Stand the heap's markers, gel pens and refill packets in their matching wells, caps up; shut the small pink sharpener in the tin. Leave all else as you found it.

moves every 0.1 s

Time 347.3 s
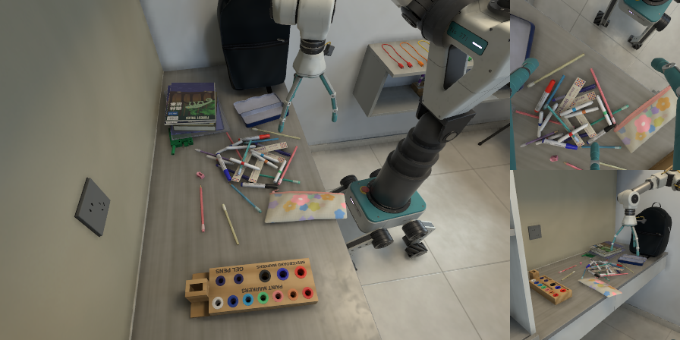C552 R531632406500600500523500403175t500404700i583548700m417548700e544527488

R501499499
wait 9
R502498500t500506500i495497500m505497500
R502497500t500512500i490494500m510494500
Rt500512500i490494500m510494500
Rt500511500i491495500m509495500
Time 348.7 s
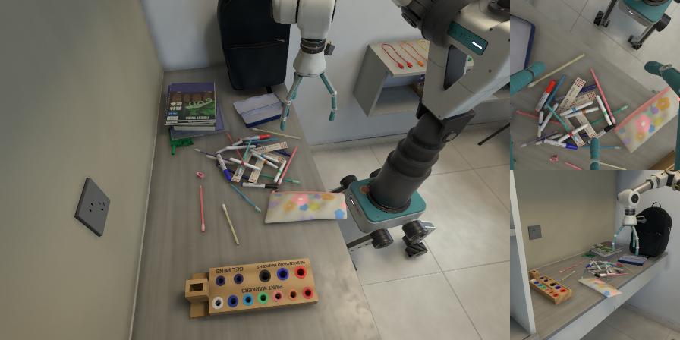C552 R531631407500600500523500403156t500416700i573542700m427542700e544527489

Rt500511500i490495500m510495500
Rt500511500i491495500m509495500
Rt500511500i491495500m509495500
Rt500511500i491494500m509494500
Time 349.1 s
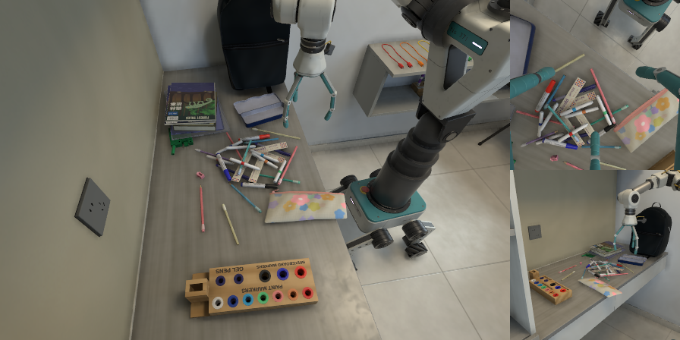C552 R531631407500600500523500403129t500430700i562536700m438536700e544527489

R501499499t500511500i491494500m509494500
Rt500511500i490494500m510494500
R502498498t500511500i490495500m510495500
Rt500511500i490495500m510495500
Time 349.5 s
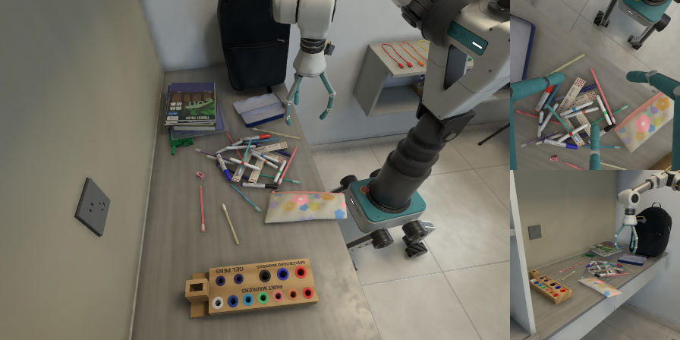C552 R531631406500600500523500403099t500445700i549528700m451528700e544527489

Rt500512500i490494500m510494500
Rt500512491i490494497m510494497
Rt500512480i490494487m510494487
Rt500512470i490494477m510494477
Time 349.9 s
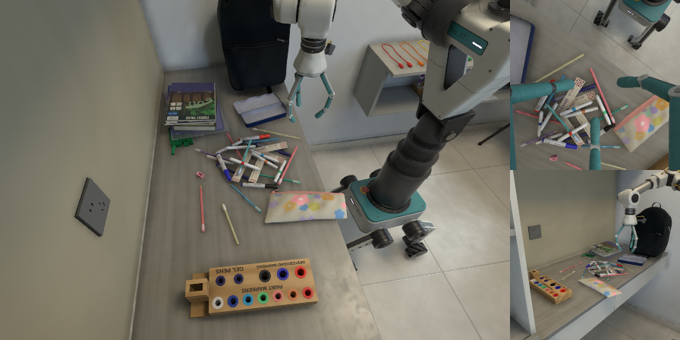C552 R531631406500600500523500403071t500460694i537521698m463521698e544526488

Rt500511478i490494473m510494473
Rt500511490i491495482m509495482
Rt500503498i492495492m508495492
R501498499t500505500i499499498m501499498
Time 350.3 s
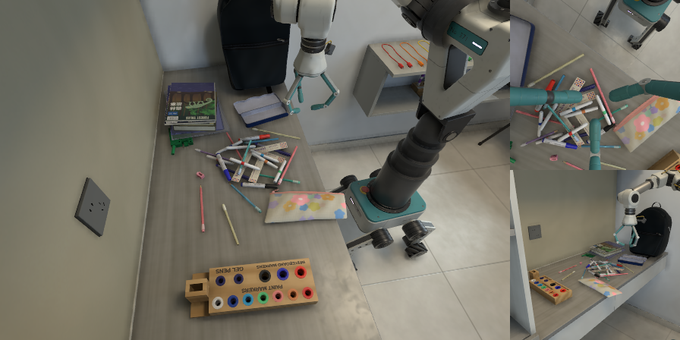C552 R531631406500600500523500403039t500475668i523513668m477513668e544526488

R502492499i497498499m503498499e497506506
R502482499500500501500t500505498i496498498m504498498e495508510
R502473500t500501500i497499500m503499500e494509513
R501468500e494509513
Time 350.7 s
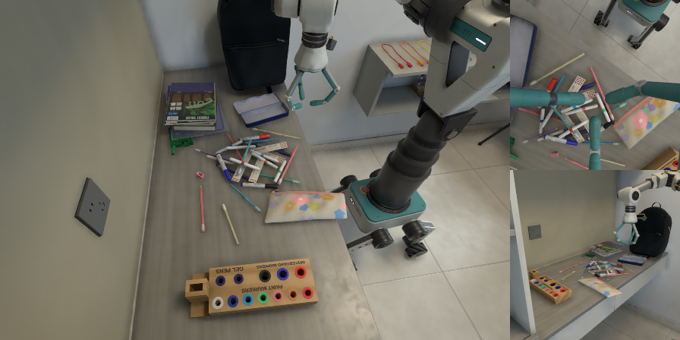C552 R531626406500600500523500403028t500480667i518510667m482510667e543528491

R501470500t500499501e494509511
R500475499e493511509
R501482499e492514506
R501491499e492520506
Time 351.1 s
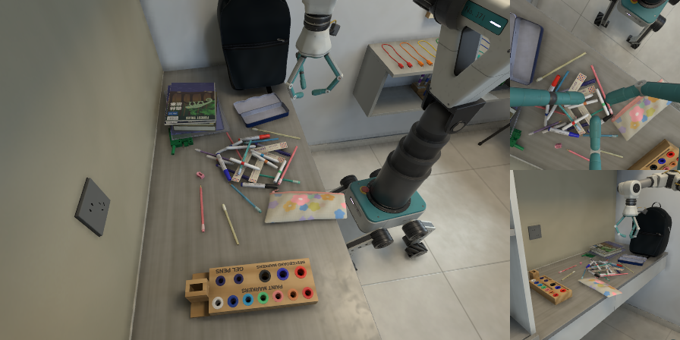C552 R531618406500600500523500403030t500479668i518511667m482511667e541530493

hold
hold
R500498499500500500500
hold
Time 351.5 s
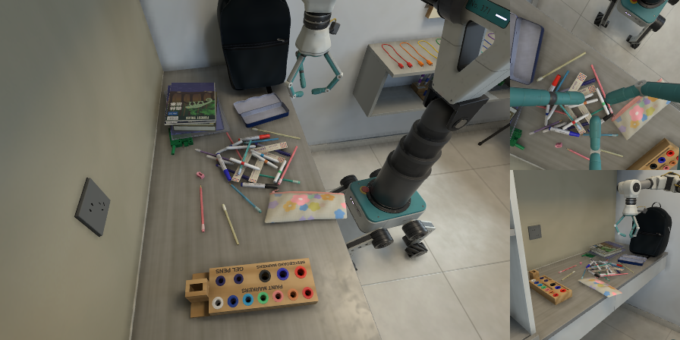C552 R531617406500600500523500403030t500479668i518511667m482511667e539534494

hold
hold
B502505500
B506514500
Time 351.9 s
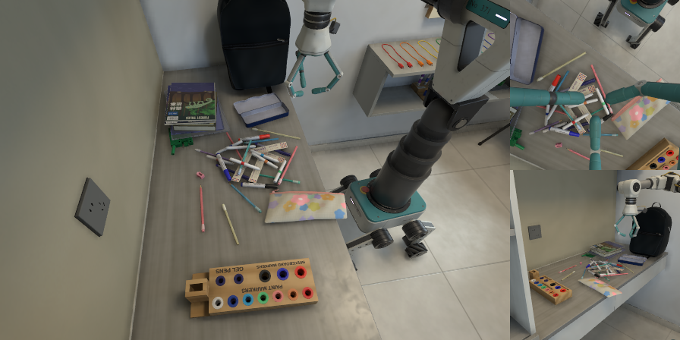C552 R531617406500600500523500403030t500479668i518511667m482511667e539534493

B511526500
B515538500
B519548500
B522555500
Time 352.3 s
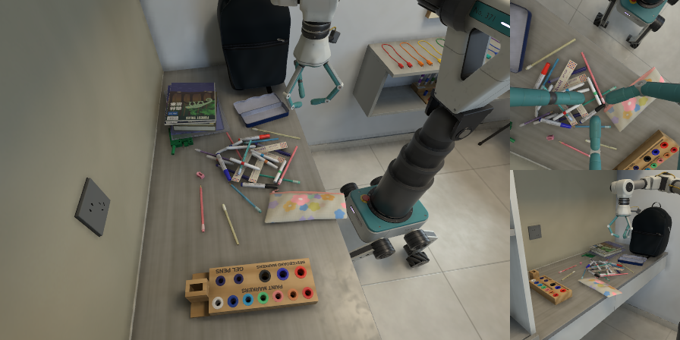C552 R529617394500600499523499403030t500479668i518511667m482511667e536534476

R501499497501500500500 B525559500
B526561500
B526560500
B524557500
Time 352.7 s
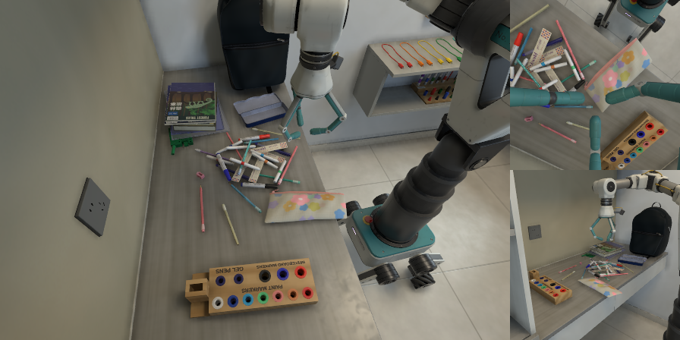C552 R524617363500600501523501403030t500479668i518511667m482511667e532534450

B522552500
B519545500
B515536500
B510525500
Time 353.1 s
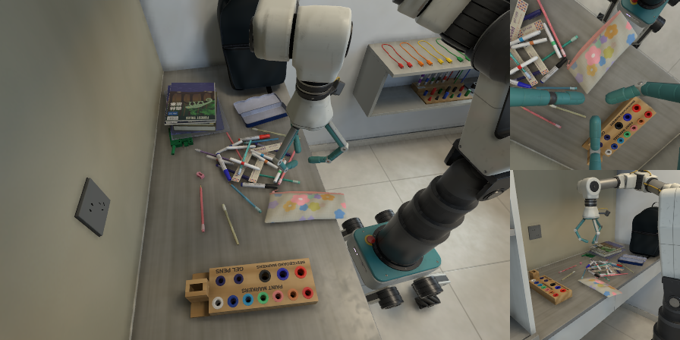C552 R520617342500600501523501403030t500479668i518511667m482511667e529534431

B505513500
hold
hold
hold
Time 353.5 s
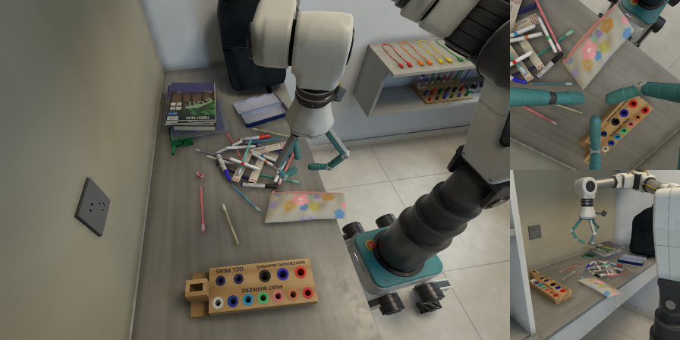C552 R520617339500600500523500403030t500479668i518511667m482511667e529534428

hold
hold
hold
hold
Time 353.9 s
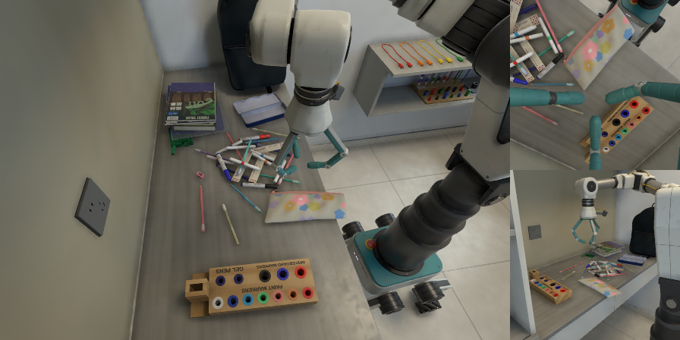C552 R520617340500600500523500403030t500479668i518511667m482511667e528534427

hold
hold
R501499500t500501500
R498499503500498500500t500502499i498499499m502499499
R493499508500495501500t500506497i493496497m507496497
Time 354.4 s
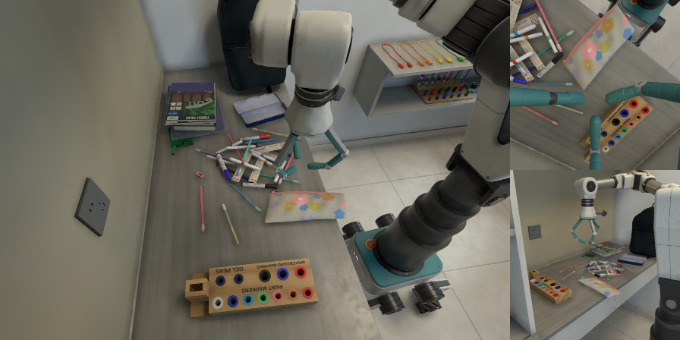C552 R520617339500600500523500403029t500479668i518511667m482511667e528534427

R480499523501486503500t500501499i499499499m501499499
R467501538502477504500t500505498i495497498m505497498
R454511552503469505500t500498502i502501502m498501502
R445525562504464506500
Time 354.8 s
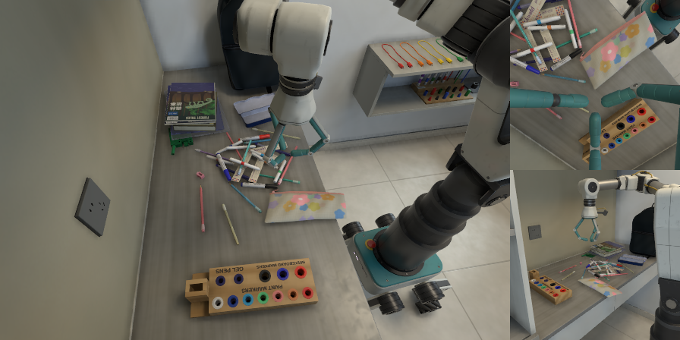C552 R512617348497600501539502408018t500484665i513508665m487508665e531537436

R441544567505461506500e518527543
R439559568506459507500
R440569567507459507500
R443573564508461507500
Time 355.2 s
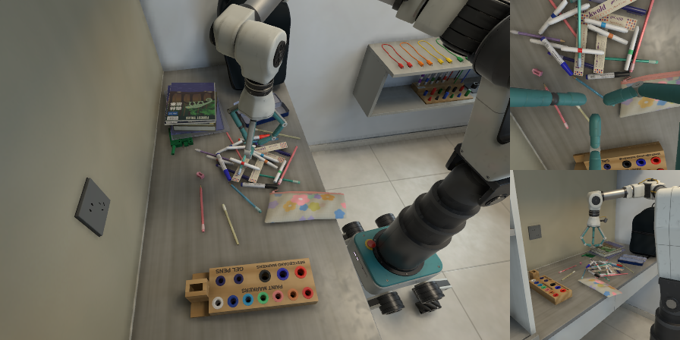C552 R490635373489599503578511438024t500481667i516509667m484509667e537547448

R452572555507467506500
R464567542506474505500e503527508
R478551525504484503500
R490533512
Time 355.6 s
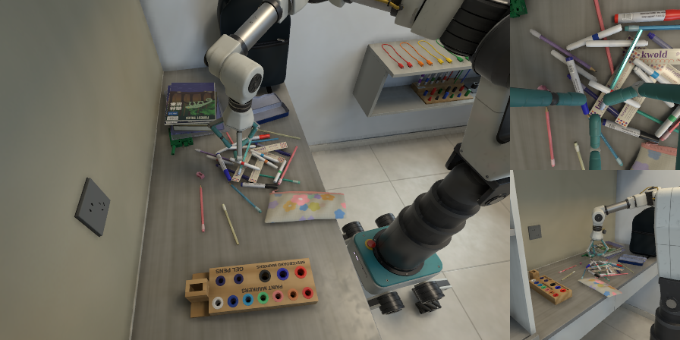C552 R476658389483598506593518466024t500481667i516509667m484509667e538556452

R497516503
R500505500500499501500
hold
hold
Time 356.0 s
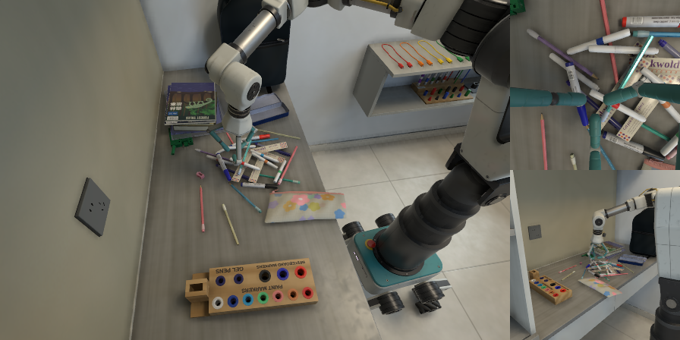C552 R475662390482598506593519469024t500481667i516509667m484509667e538558452

R502499499
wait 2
R501501499
R500504500
R498511500
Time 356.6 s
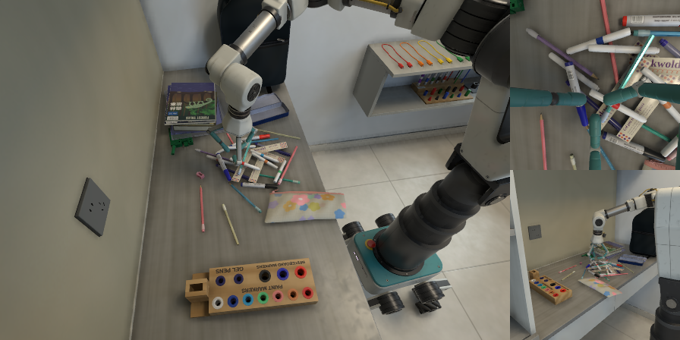C552 R475663390482598506593519469024t500481667i516509667m484509667e538558452

R497516501
R496520501
R496520501
R498517500
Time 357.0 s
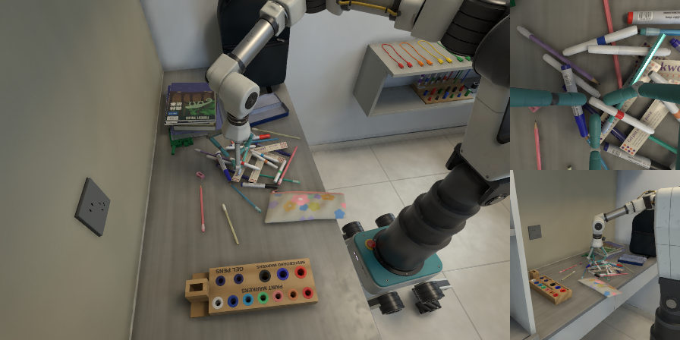C552 R473669390482598506593519469024t500481667i516509667m484509667e537561450

R499512500
hold
hold
hold
Rt500503500i498499500m502499500
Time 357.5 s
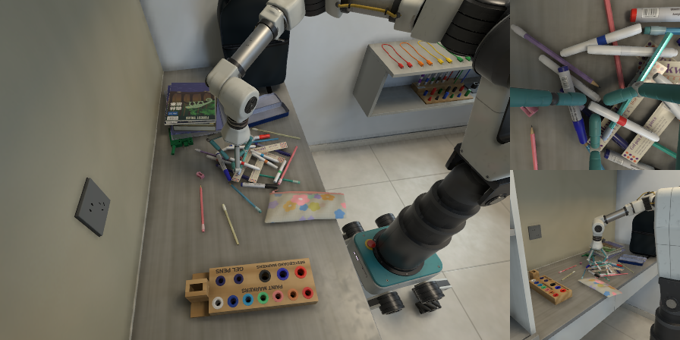C552 R473672391482598506593519469024t500481667i516509667m484509667e536563450

Rt500505500i496497500m504497500
Rt500505500
Rt500505500i496498500m504498500
Rt500505500i496498500m504498500
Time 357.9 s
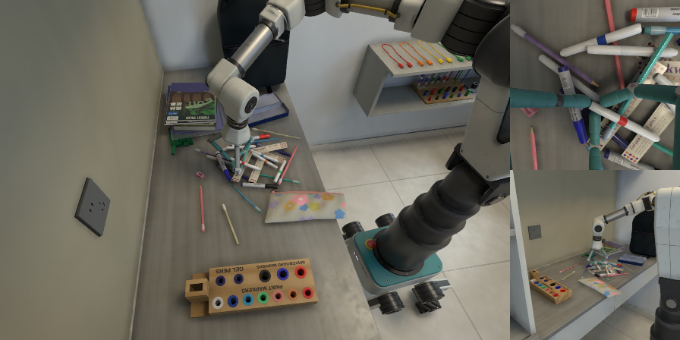C552 R473672391482598506593519469012t500488668i511506667m489506667e536563450

Rt500505500i496498500m504498500
Rt500501499i499499499m501499499
Rt500502497i496498497m504498497
hold
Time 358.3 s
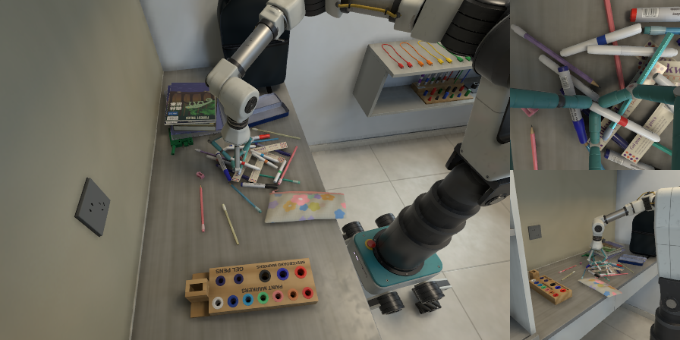C552 R473672391482598506593519469010t500489667i510506667m490506667e536563450

Rt500503499
hold
hold
hold
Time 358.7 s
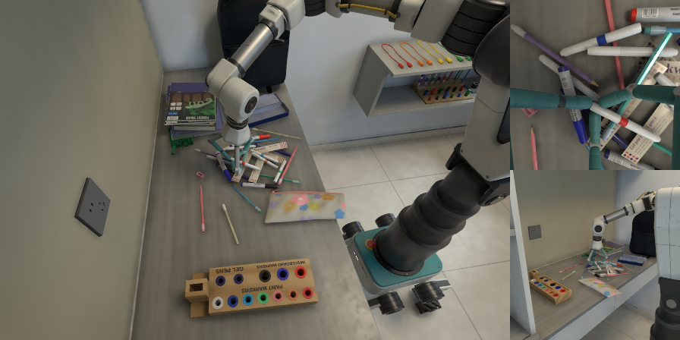C552 R473672391482598506593519469009t500490667i510506667m490506667e536563450

hold
R501495499
R501488499
R501474499
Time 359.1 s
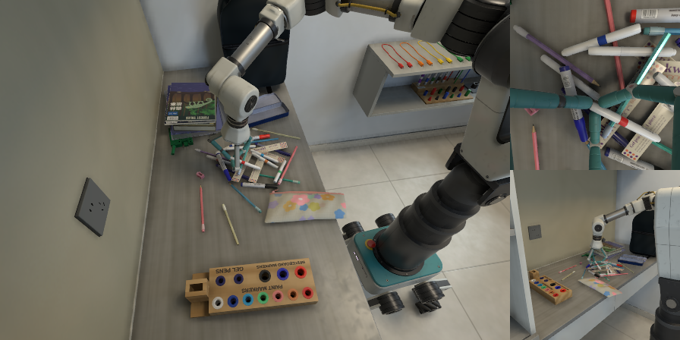C552 R473671391482598506593519469009t500490667i510506667m490506667e536562450

R502459498499499501500e507484509
R506448493495496504500e515480518
R512442486490490508500e526482530
R522442473482480516500e544493548
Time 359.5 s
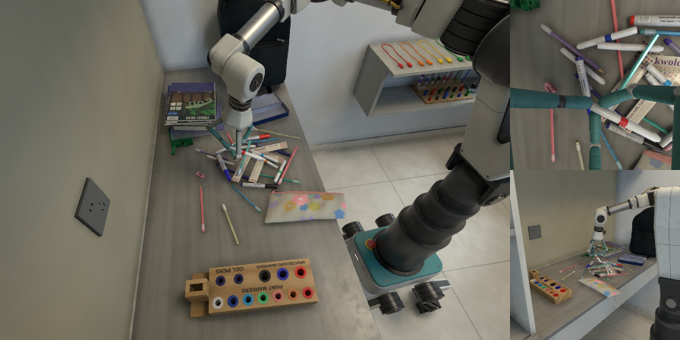C552 R474654387477597498594522474009t500490667i510506667m490506667e541556455

R532444460476470525500
R540449445475462530500
R546456432477457531500
R549470422481455530500
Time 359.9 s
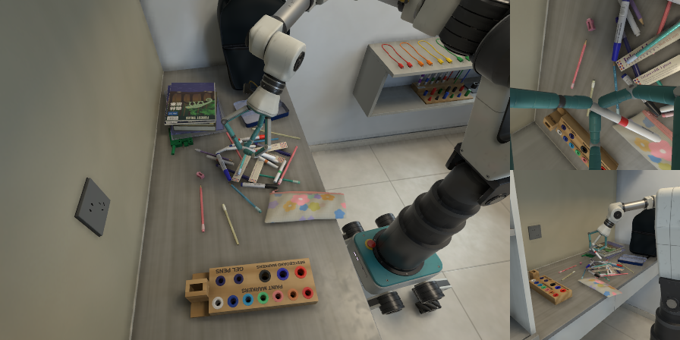C552 R483639370457583465589545499009t500490667i510506667m490506667e558558470

R550484417483455529500e508513506
R550495415484457529500e492512495
R549501415484460529500e479515484
R548504418483465528500e474525479
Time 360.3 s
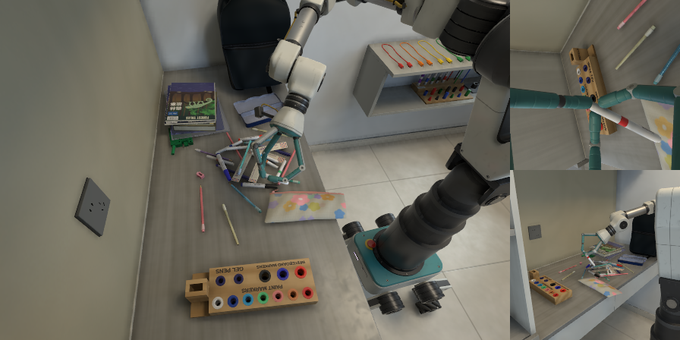C552 R500634337461556427557577529009t500490667i510506667m490506667e557562470

R546505422483470527500e475541476
R542505431483476523500
R537505439484482520500
R531505445484486517500
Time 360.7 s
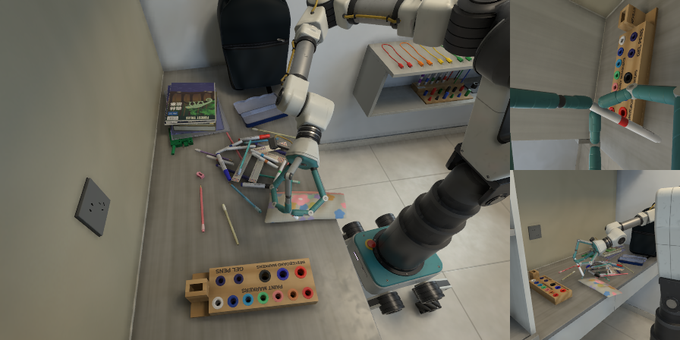C552 R512634316470535411529592526009t500490667i510506667m490506667e549578462

R528505446484489516500
R526506444484491515500
R523507442484493514500
R519508441485496512500
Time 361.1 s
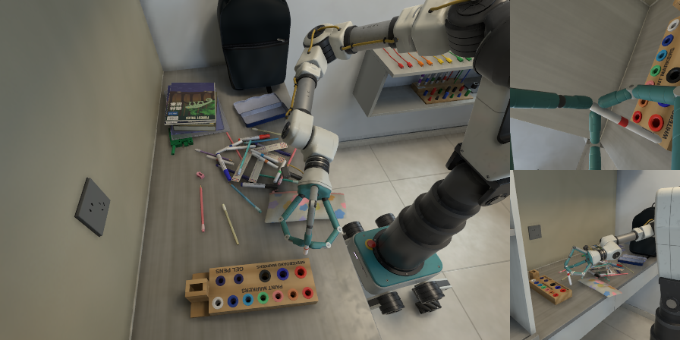C552 R520634297477514404510599512009t500490667i510506667m490506667e549602452

R513508447488498510500e503554457
R507507456492499506500e499538462
R501506469e496520473
R499503480e497511483
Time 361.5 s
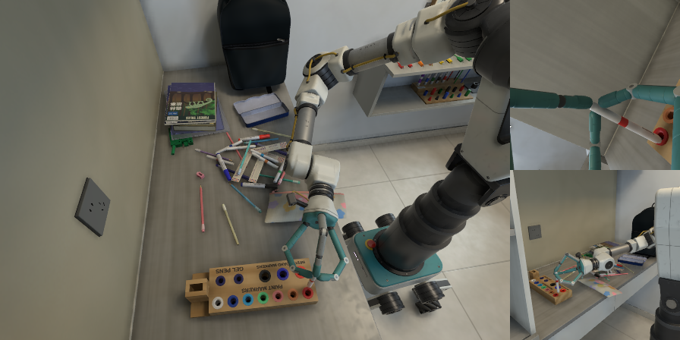C552 R523636280479501402501600501009t500490667i510506667m490506667e549617439

R500502489e498504491
Re499501497
R501500498
R501499499500500501500
hold
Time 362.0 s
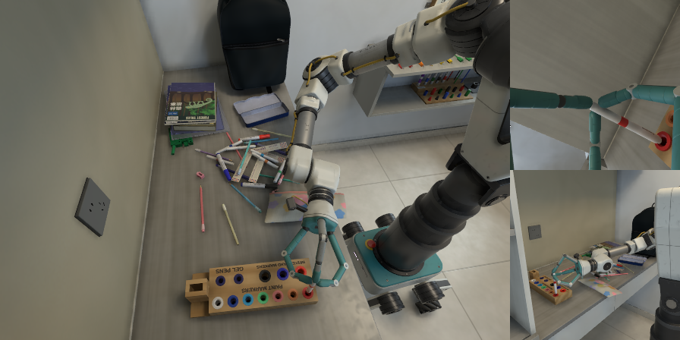C552 R522637279479501402501600501009t500490667i510506667m490506667e549619436

hold
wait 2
R501500498
R502501498
R502502497
